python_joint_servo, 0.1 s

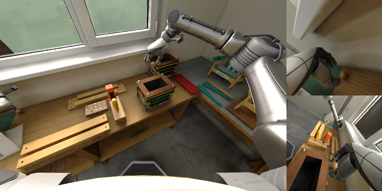R joints 85 45 -62 82 117 -73 -43, 682 -61 290, 0 0 -100, -12 99 0, 23, tips 15 31 134, 25 70 135, 7 71 135, -11 65 131. L joints 23 93 -59 79 41 -47 103, 494 873 97, 6 18 -98, -30 -94 -19, 44, tips 14 -21 134, 25 -81 135, 6 -81 136, -11 -82 131. Torso joints 681. Base. Head 0 49. Camera 134 3 616, 66 0 -75, 0 -100 0
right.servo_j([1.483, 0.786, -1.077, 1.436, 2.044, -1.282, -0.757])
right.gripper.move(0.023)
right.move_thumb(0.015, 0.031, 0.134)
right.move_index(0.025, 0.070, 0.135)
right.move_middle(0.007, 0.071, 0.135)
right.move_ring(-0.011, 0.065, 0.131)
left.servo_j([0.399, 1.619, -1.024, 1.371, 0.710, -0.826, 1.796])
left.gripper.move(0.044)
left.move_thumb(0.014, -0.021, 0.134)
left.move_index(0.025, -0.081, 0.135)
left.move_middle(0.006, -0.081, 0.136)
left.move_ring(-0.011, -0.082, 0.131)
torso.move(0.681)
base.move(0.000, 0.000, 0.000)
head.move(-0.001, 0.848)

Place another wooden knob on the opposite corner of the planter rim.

right.servo_j([1.483, 0.787, -1.076, 1.437, 2.045, -1.283, -0.757])
right.gripper.move(0.007)
right.move_thumb(0.010, 0.050, 0.128)
right.move_index(0.023, 0.058, 0.131)
right.move_middle(0.007, 0.063, 0.132)
right.move_ring(-0.011, 0.066, 0.131)
left.servo_j([0.405, 1.574, -1.024, 1.309, 0.689, -0.809, 1.785])
left.move_thumb(0.013, -0.021, 0.134)
base.move(0.000, 0.000, -0.001)
head.move(-0.004, 0.848)
